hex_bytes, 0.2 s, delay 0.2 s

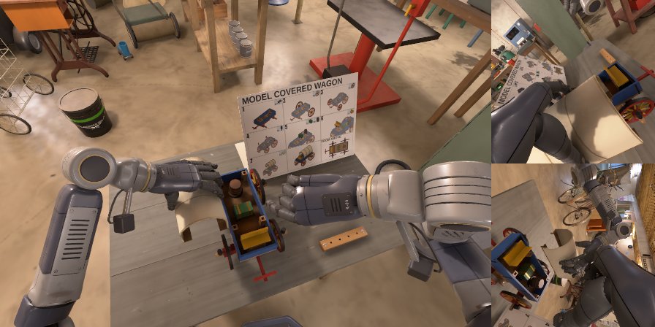R 99 404 213, -21 75 63, -95 0 -31, 55, tips 15 -1 125, 15 95 125, 6 44 74, -10 40 66, -21 39 60. L -109 512 260, 14 99 5, -92 15 -35, 96, tips 7 11 123, 29 -106 121, 2 -106 121, -22 -106 119, -35 -118 92. Base. Camera 731, 1 81 58, 100 -2 0

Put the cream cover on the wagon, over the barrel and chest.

8017FA7FF8008008006EB8008008008008008008008008008008008008008008008215F988280380180F193800800800800800800800800800800800800800800800800800800
